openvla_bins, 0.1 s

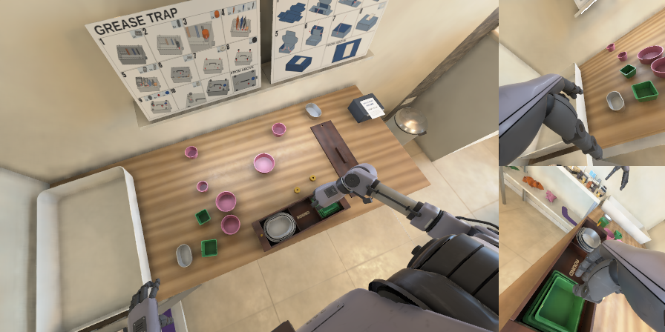R 300 159 851, 4 38 92, -91 40 -13, 14, tips 14 32 124, 22 61 125, 5 61 125, -11 40 65, -27 38 59. L -265 412 620, -6 28 96, 51 83 -21, 96, tips 15 12 123, 26 -105 124, 5 -106 125, -16 -106 122, -40 -102 103. Base. Head -31 68. Camera 1731, 0 -38 -92

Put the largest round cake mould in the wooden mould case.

115 117 128 128 131 132 37 128 128 128 128 128 128 128 128 128 128 128 128 128 128 128 128 128 128 128 128 128 255 128 128 128 128 128 128 128 128 128 128 128 128 128 128 128 128 128 128 128 128
